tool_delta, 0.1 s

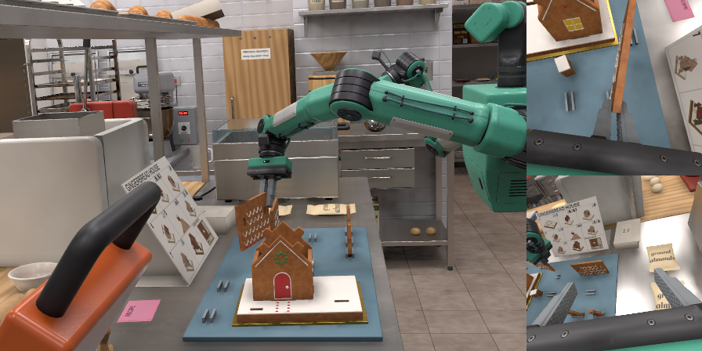R 285 199 2150, -84 53 -12, -6 13 99, 110. L -12 408 1742, -15 86 -49, -91 8 41, 9. Base. Camera 582, -1 19 98, 100 5 0

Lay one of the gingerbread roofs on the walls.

R500500500500500500500 L527492492495503517492
